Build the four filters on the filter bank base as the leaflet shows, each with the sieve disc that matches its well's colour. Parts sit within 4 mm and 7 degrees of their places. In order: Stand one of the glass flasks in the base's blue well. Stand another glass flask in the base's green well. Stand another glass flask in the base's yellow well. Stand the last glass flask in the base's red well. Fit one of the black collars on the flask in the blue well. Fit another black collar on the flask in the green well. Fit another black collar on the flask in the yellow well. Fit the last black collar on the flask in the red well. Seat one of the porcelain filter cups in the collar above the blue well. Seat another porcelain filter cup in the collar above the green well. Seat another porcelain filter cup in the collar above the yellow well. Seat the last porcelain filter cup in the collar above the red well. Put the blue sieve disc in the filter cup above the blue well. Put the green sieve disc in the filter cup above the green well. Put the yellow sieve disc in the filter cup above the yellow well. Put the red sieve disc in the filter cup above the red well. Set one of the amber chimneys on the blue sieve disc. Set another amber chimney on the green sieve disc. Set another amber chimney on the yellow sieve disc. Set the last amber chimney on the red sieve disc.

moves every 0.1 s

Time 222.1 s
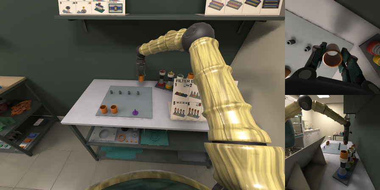C539 R501622464500600500599500512045e559523367 E487540

R549480498500495500500e538485490
R550480498500495500500e538487489
R550479497499495500500e536488489
R550480498499495499500e535490488
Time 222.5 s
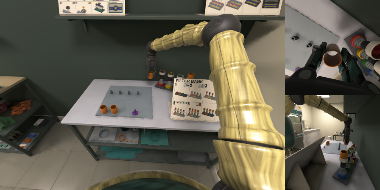C539 R523613463499600500598501520045e576517362 E487540

R549481498500496499500
R550480498500496500500
R549479497500495500500
R550480497500495499500e532495487
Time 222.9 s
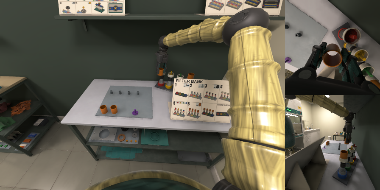C539 R545605463499600501596501527045e591513356 E487540

R550481497499495499500e532498487
R550481498499495500500e530499487
R551486498500495500500e528500488
R552494498500496499500e528504488
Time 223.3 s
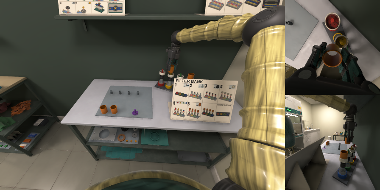C539 R567598462499600500594501534045e604512351 E487540

R550500497500497499500
R546505498
R535508499
R518512499
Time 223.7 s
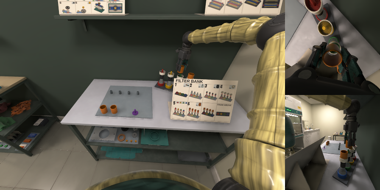C539 R586599461500600500593500537045e614515347 E487540

R505513499
R500510499
R499506499
R499504499
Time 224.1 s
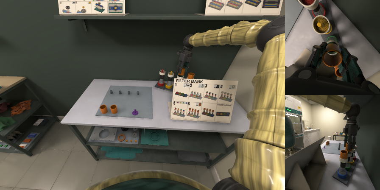C539 R588604461500600500593500537045e615516347 E487540

R499503500
hold
hold
hold
hold
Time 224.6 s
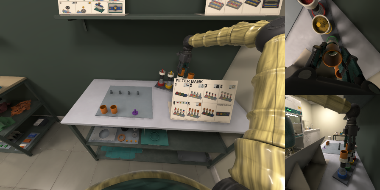C539 R588605461500600500593500537045e615517348 E487540

hold
hold
R498499499
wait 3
R499501499
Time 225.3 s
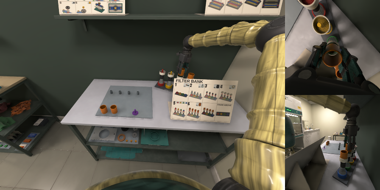C539 R588605461500600500593500537045e615517348 E487540

R499503500
R499505500
R499505499e504505501
R499505499e503504501
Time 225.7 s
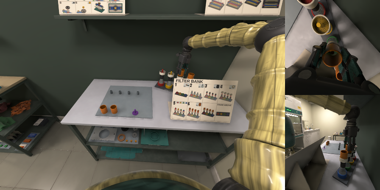C539 R587607461500600500593500537045e615518348 E487540

R500505499
R499505500
R499505500
R500504499
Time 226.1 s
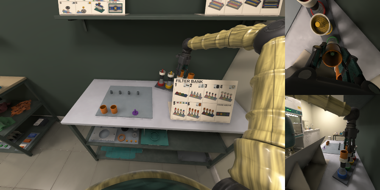C539 R587610461500600500593500537045e615519349 E487540

R500504499
R499505499
R499505500
R499505500
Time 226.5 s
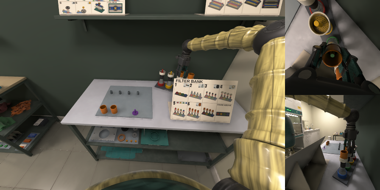C539 R587612461500600500593500537045e615520349 E487540

R500504500
R500504499
R500499500
hold
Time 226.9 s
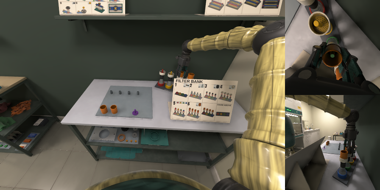C539 R588612461500600500593500537045e615520349 E487540

hold
hold
hold
R499500499
R499499499500500500518
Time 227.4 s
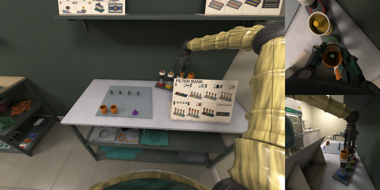C539 R587612461500600500593500537045e615520349 E487540

hold
R499495500
R500488500
R499478499500499500500
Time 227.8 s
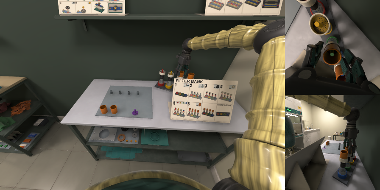C539 R588609461500600500593500537063e615519348 E487540

R497469498
R489469494500498500500
R475478488500497500500e498486493
R463488482500496500500e496486493
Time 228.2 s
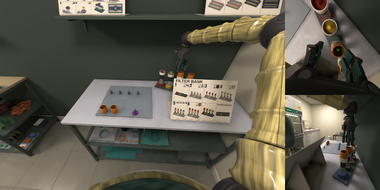C539 R580598457500600501592500540063e614513346 E487540

R457495478499495500500e494486494
R454501476499494500500e492487496
R452507476500493500500e491489498
R453511477500493500500e489491500
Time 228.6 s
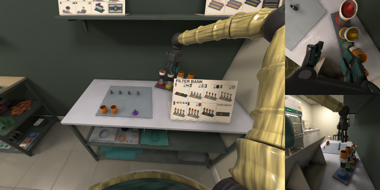C539 R561600447501600501587499549063e611507344 E487540

R454513477500494500500e488493501
R454513476499494501500
R454512476499494501500
R454512476500494501500
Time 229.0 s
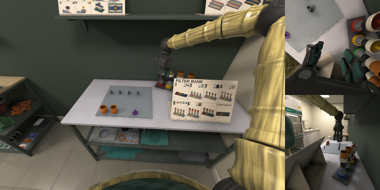C539 R541605437500600500583500556063e604503344 E487540

R453513476500494500500e482495505
R454512477500494500500e482498507
R455513477500494501500
R455513477500494501500
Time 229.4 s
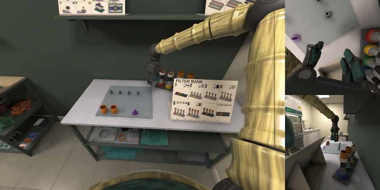C539 R521611427500600501577499564063e596501347 E487540

R454512477499494500500
R453512477499494500500e474499508
R453512476500494501500e476501508
R455513476500494501500e473500507
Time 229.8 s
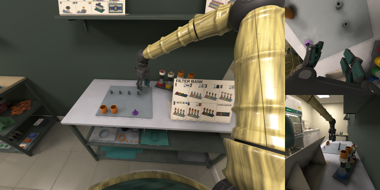C539 R501617417500600500571500570063e584500350 E487540

R455512477500494501500e470500507
R453513476500494500500e468501507
R454512477500494500500e468502507
R454513477500494501500e467503506
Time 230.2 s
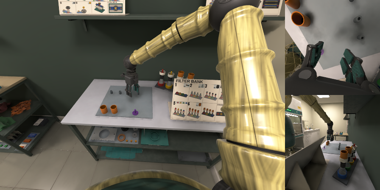C539 R482623407501600500565500576063e570500353 E487540

R455512477500494501500e466503505
R454513476500494500500e464504505
R454513476500494500500e463505505
R456513478500495501500e465506503
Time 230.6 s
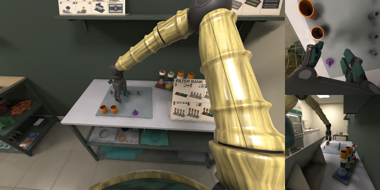C539 R462628397501600500558500582063e554502355 E487540

R461513480500496501500e467507502
R467514483e471508502
R475513487500499500500e476507502
R483511491
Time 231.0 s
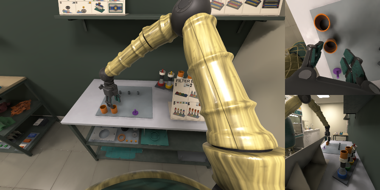C539 R449634390501600500555500584063e540505356 E487540

R490509495
R496506498
hold
hold
hold
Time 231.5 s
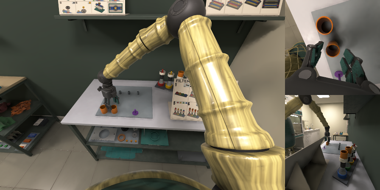C539 R447636389500600500555500584063e537506356 E487540

R500500500
hold
R501501500
hold
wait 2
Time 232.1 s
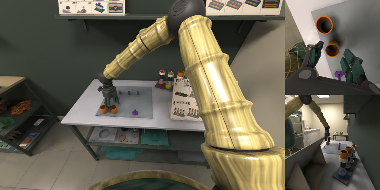C539 R447636389500600500555500584063e537506356 E487540

R500509500
R501518501
R501524501
R500523501
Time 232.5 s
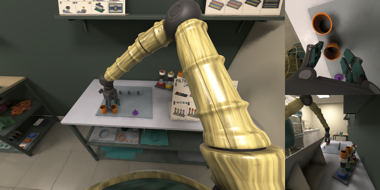C539 R448643390500600500555500584063e535509358 E487540

R500517499e497510506
R500510499
R500505500
hold
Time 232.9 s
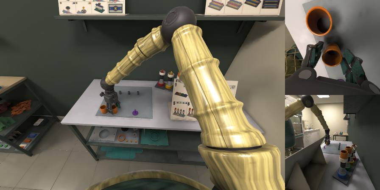C539 R448649390500600500555500584063e534513360 E487540

hold
hold
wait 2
R500500499500500500475
hold
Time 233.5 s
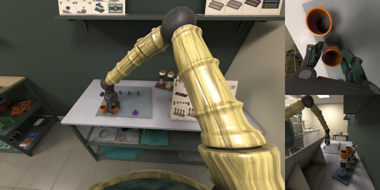C539 R448649390500600500555500584060e534513360 E487540

R500500500
hold
hold
hold
R500496500
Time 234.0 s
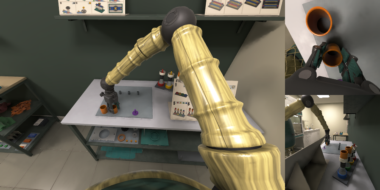C539 R448648390500600500555500584045e534513360 E487540

R501488501
R510481506
R523478515
R534479523500501500500e537493500
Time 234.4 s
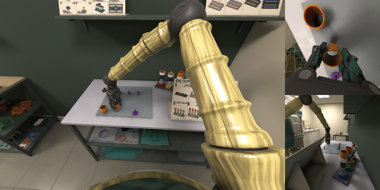C539 R454641394500600500555500584045e540509359 E487540

R541481527
R543482529500501500500
R544481529500501500500
R543482528e539499499
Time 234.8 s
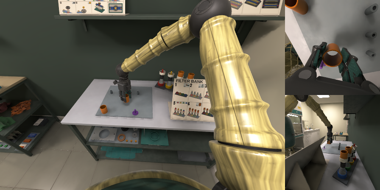C539 R473632406499600500556500583045e557506358 E487540

R544483529500501499500e538501499
R544483530500502499500e535501497
R543483529e533501496
R543482529500501500500
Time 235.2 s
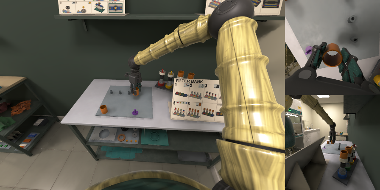C539 R492625419500600500558500582045e573507357 E487540

R543482529
R542483528500501500500
R543483529e526504496
R543483529500501499500e525506497
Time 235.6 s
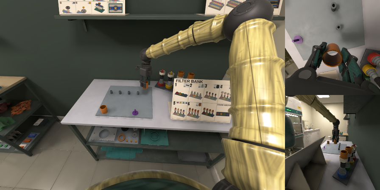C539 R511617432499600500559501581045e586508355 E487540

R544482529e523505496
R543483528501501499500e520505496
R542482529e518506497
R542482529500501500500e516506498
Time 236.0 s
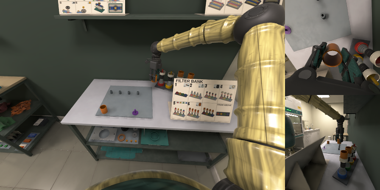C539 R529610445500600500560500580045e596511354 E487540

R543482529500501500500e514507499
R543483528500501499500e512508500
R543483528500501499500e509508501
R542483529501502499500e507508502
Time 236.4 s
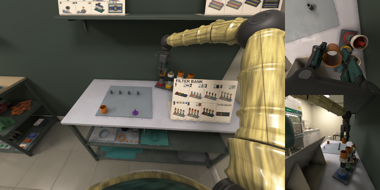C539 R548603457500600499561501579045e601515353 E487540

R542483529e505510503
R541487528
R540495527
R530505521
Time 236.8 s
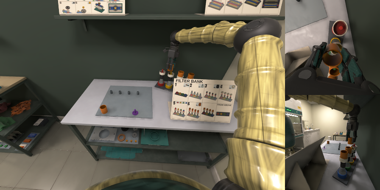C539 R566599469500600500562500579045e602520356 E487540

R517512512
R506514504
R501510500
R499507499
